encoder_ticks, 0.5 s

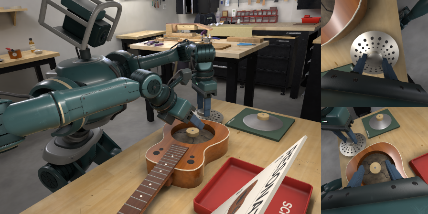R joints -49 118 63 122 -69 46 -1, 443 -141 93, 39 57 -73, 83 -56 1, 61. L joints 102 22 -86 92 -79 98 -76, 453 52 42, 0 0 -100, -55 84 0, 44. Torso joints 249. Base. Camera 561 -737 410, -30 87 -40, 95 30 -7
1487,3387,2769,3440,1258,2570,2039,61,3203,2296,1071,3091,1151,3165,1184,44,249,0,0,2048

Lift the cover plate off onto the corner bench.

1484,3388,2767,3439,1256,2566,2036,61,3192,2298,1066,3098,1140,3154,1171,34,249,0,0,2048
